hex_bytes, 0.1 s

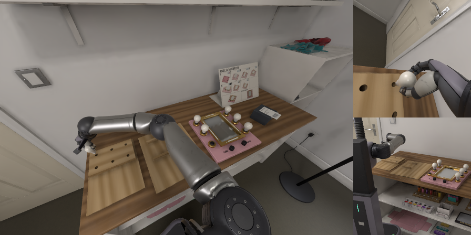R -430 505 326, 0 100 0, -95 0 31, 39, tips 13 14 104, 20 66 105, 5 66 105, -8 35 47. Base. Head -40 43. Camera 607, 0 68 73, 100 0 0

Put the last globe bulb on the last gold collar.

800800800800800800B34800800800800800800800800800800800800800800800800800
